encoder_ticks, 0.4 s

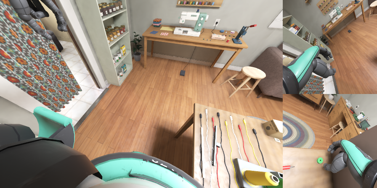R joints 119 138 -123 68 39 -55 76, -73 -814 95, 0 1 -100, -50 -87 -1, 47, tips 15 16 125, 24 78 125, 6 78 126, -10 40 66, -21 39 59. L joints 114 107 -64 127 98 -89 22, 318 398 548, 13 0 -99, -99 0 -13, 40, tips 15 -19 125, 24 -74 126, 6 -74 125, -10 -40 66, -21 -40 59. Torso joints 332. Base. Head 20 48. Camera 93 27 643, 59 23 -77, 34 -94 -2
3399,3622,650,2821,2490,1427,2910,47,15,16,125,24,78,125,6,78,126,-10,40,66,-21,39,59,3351,3261,1320,3493,3160,1032,2294,40,15,-19,125,24,-74,126,6,-74,125,-10,-40,66,-21,-40,59,332,0,0,2048,2276,2594

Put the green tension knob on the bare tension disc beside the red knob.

3426,3614,619,2791,2478,1448,2918,47,15,15,125,23,78,125,6,78,126,-10,41,65,-21,39,59,3351,3261,1321,3493,3159,1032,2295,40,16,-19,125,24,-75,126,6,-74,125,-10,-40,66,-21,-40,59,332,0,0,2048,2276,2594
